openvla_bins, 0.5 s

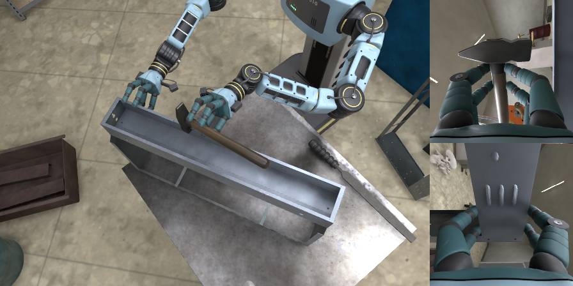R -248 -107 1069, -43 85 -31, -10 -38 -92, 72, tips 19 -42 132, 19 47 131, -19 47 131, -19 -42 131. L -41 -44 874, -62 63 -48, 15 69 71, 16, tips 19 10 127, 19 -22 133, -19 -20 132, -19 14 129. Camera 1276, -10 -38 -92

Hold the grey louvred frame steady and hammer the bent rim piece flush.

129 128 128 128 128 128 132 128 128 128 128 128 128 128 128 128 128 128 128 207 162 85 99 166 168 2 128 128 128 127 128 128 128 128 128 128 128 128
